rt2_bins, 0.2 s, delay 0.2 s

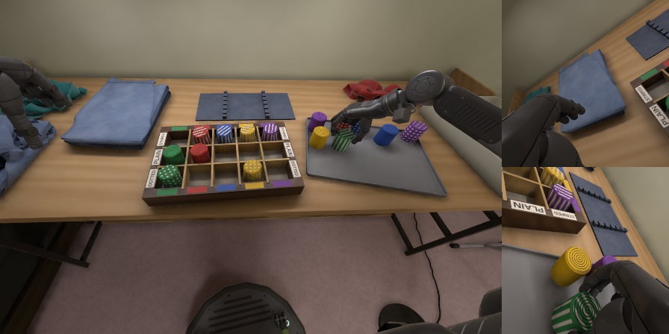R 534 -416 58, 0 0 -100, 77 64 0, 50, tips 15 15 125, 24 80 125, 7 79 125, -10 40 66, -22 39 59. L 497 283 237, 0 0 -100, -100 0 0, 96, tips 15 12 123, 21 -106 124, 4 -106 125, -13 -107 122, -28 -104 102. Base. Head -11 43. Camera 154 -17 467, 59 -14 -79, -19 -98 3

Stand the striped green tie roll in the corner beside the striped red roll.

0 128 128 128 128 128 128 145 128 129 128 128 128 128 128 128 128 127 128 128 127 128 129 128 128 128 128 128 128 0 128 128 128 128 128 128 128 128 128 128 128 128 128 128 128 128 128 128 128 128
